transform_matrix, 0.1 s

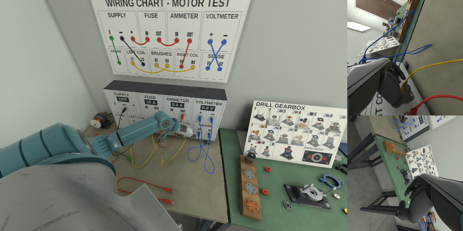R 376 -371 163, 30 -26 -92, 66 75 0, 11, tips 18 28 106, 17 66 108, 6 43 74. L 490 366 66, 39 29 -87, -58 81 0, 8, tips 18 -31 106, 18 -63 108, 6 -43 74. Base. Head 46 40. Camera 98 61 632, 53 55 -65, 72 -70 0
right matrix: -0.693 0.656 0.299 0.376 0.604 0.755 -0.256 -0.371 -0.393 0.003 -0.920 0.163; gripper: 0.011; thumb: 0.018 0.028 0.106; index: 0.017 0.066 0.108; middle: 0.006 0.043 0.074
left matrix: -0.709 -0.584 0.395 0.490 -0.510 0.812 0.285 0.366 -0.487 0.001 -0.873 0.066; gripper: 0.008; thumb: 0.018 -0.031 0.106; index: 0.018 -0.063 0.108; middle: 0.006 -0.043 0.074
base: 0.000 0.000 0.000
head: 0.798 0.701

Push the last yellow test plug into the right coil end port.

right thumb: 0.018 0.028 0.107; index: 0.017 0.066 0.107; middle: 0.006 0.043 0.073
left matrix: -0.709 -0.583 0.397 0.491 -0.508 0.813 0.285 0.366 -0.489 0.000 -0.872 0.066; gripper: 0.006; thumb: 0.018 -0.032 0.106; index: 0.018 -0.061 0.108; middle: 0.006 -0.044 0.074
